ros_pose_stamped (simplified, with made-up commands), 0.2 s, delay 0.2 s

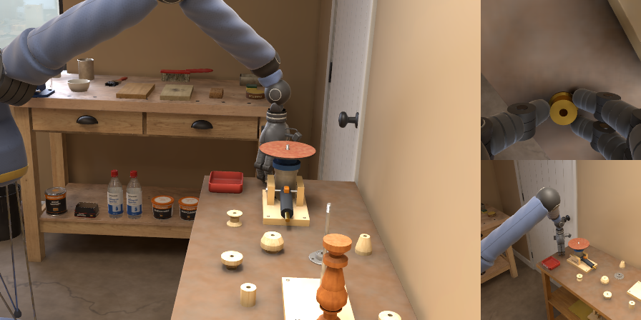R 609 -772 884, 1 0 -100, -100 2 -1, 22, tips 0 -23 176, 15 21 178, -15 22 178. Base. Camera -795 -1696 1504, 76 57 -32, 61 -79 4
pose: {position: {x: 0.6088, y: -0.7722, z: 0.8840}, orientation: {x: -0.701, y: 0.713, z: -0.004, w: 0.001}}
gripper: {position: 0.0217}
thumb: {thumb_x: 0.0000, thumb_y: -0.0227, thumb_z: 0.1759}
index: {index_x: 0.0152, index_y: 0.0214, index_z: 0.1780}
middle: {middle_x: -0.0152, middle_y: 0.0216, middle_z: 0.1780}
base: {forward: 0.0000, left: 0.0000, turn_left: 0.000}

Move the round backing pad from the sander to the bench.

pose: {position: {x: 0.6080, y: -0.7719, z: 0.9175}, orientation: {x: -0.695, y: 0.719, z: -0.012, w: 0.002}}
gripper: {position: 0.0797}
thumb: {thumb_x: 0.0000, thumb_y: -0.0563, thumb_z: 0.1762}
index: {index_x: 0.0152, index_y: 0.0539, index_z: 0.1781}
middle: {middle_x: -0.0152, middle_y: 0.0542, middle_z: 0.1781}
